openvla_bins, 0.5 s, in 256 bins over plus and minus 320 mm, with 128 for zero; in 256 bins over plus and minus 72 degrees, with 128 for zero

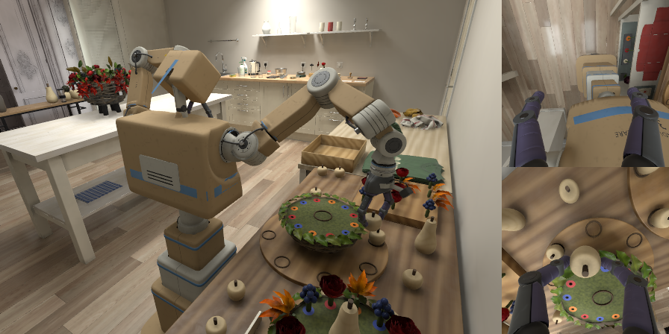R 348 148 802, 3 91 42, -89 21 -40, 43, tips 0 -30 146, 0 30 146. L -232 -210 1281, 4 91 41, 85 19 -50, 126, tips 0 75 146, 0 -74 147. Base. Camera 648, -4 -91 -42

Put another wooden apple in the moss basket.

127 163 128 128 128 128 57 128 128 128 128 128 128 128 128 128 128 128 128 255 128 128 128 128 128 128 128 128 128
